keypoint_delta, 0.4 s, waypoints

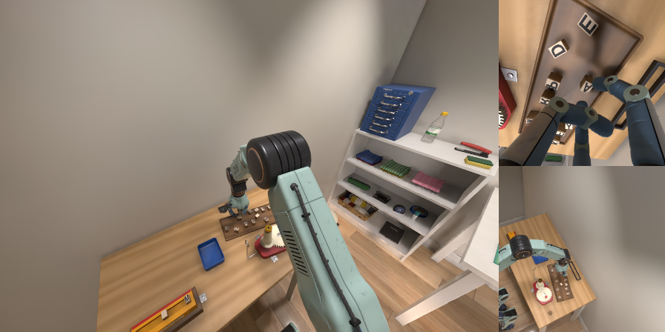R -47 657 524, 1 100 0, -31 0 95, 36, tips 0 28 102, 22 12 147, -21 12 146. Base. Camera 707, 0 57 82, 100 0 0

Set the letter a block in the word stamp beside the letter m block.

R501518498497500504499500496t500500501i500500500m500500500 B500500500
